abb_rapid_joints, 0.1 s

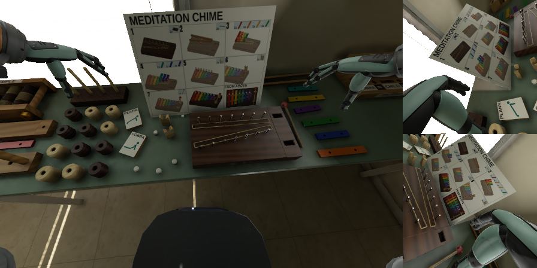R joints 48 112 -23 123 127 -58 17, 470 -303 959, 0 0 -100, 82 58 0, 81, tips 13 -10 103, 18 89 104, 3 89 105. L joints 61 101 -30 117 123 -69 23, 499 300 964, 0 0 -100, -82 58 0, 81, tips 13 10 103, 18 -89 104, 3 -90 105. Torso joints 132. Base. Head 1 45. Camera 213 2 1219, 48 1 -88, 1 -100 0
T_ROB_R: MoveAbsJ [48.0,111.5,-22.5,122.6,126.8,-58.0,16.8], vmax, fine, tool0;
T_ROB_R: g_MoveTo 80.6;
T_ROB_R: Set_thumb [12.6,-10.0,103.4];
T_ROB_R: Set_index [17.8,88.8,104.4];
T_ROB_R: Set_middle [3.4,89.1,105.3];
T_ROB_L: MoveAbsJ [61.1,101.1,-30.4,117.4,123.0,-68.6,23.1], vmax, fine, tool0;
T_ROB_L: g_MoveTo 80.6;
T_ROB_L: Set_thumb [12.8,10.3,103.3];
T_ROB_L: Set_index [17.8,-89.0,104.3];
T_ROB_L: Set_middle [3.4,-89.5,105.3];
Set_torso [132.4];
Set_base [0.0,0.0,0.0];
Set_head [0.6,45.3];

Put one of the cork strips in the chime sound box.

T_ROB_R: MoveAbsJ [49.2,100.6,-23.1,114.9,121.7,-65.4,17.1], vmax, fine, tool0;
T_ROB_R: g_MoveTo 67.0;
T_ROB_R: Set_thumb [12.6,1.0,104.4];
T_ROB_R: Set_index [17.8,77.8,105.4];
T_ROB_R: Set_middle [3.4,77.1,105.3];
T_ROB_L: MoveAbsJ [61.1,101.1,-30.4,117.4,123.0,-68.5,23.1], vmax, fine, tool0;
Set_base [0.1,0.0,0.0];
